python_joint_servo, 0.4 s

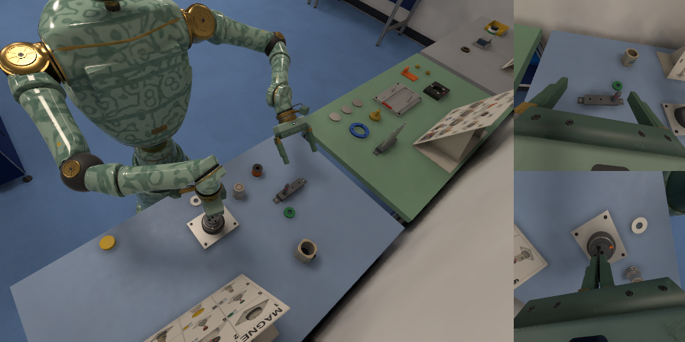R joints 77 8 -70 69 108 -121 23, 537 -34 122, 0 0 -100, -97 26 0, 4. L joints 43 68 -50 117 44 -54 -115, 554 321 160, 82 -12 -57, -15 -99 0, 110. Torso joints 370. Base. Camera 846 -204 855, -38 42 -82, 63 77 10
right.servo_j([1.344, 0.140, -1.230, 1.204, 1.891, -2.119, 0.396])
right.gripper.move(0.004)
left.servo_j([0.746, 1.181, -0.865, 2.045, 0.774, -0.948, -2.006])
left.gripper.move(0.110)
torso.move(0.370)
base.move(0.000, 0.000, 0.000)

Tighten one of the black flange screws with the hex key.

right.servo_j([1.393, 0.151, -1.304, 1.181, 1.924, -2.050, 1.112])
right.gripper.move(0.000)
left.servo_j([0.749, 1.182, -0.864, 2.046, 0.778, -0.950, -2.007])
torso.move(0.369)
